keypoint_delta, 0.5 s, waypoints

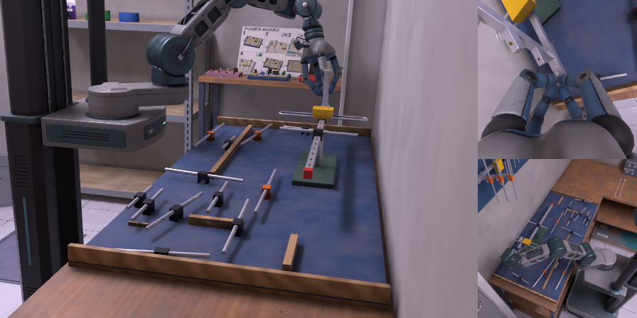R 271 272 1636, 19 91 -37, 0 38 93, 13, tips 0 -16 157, 15 0 157, 0 16 156, -15 0 156. Base. Camera 445, 1 29 96, 100 -3 0

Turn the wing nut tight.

R505523491501501505498498496t500499500i501500501m500500501r499500501 B500500500
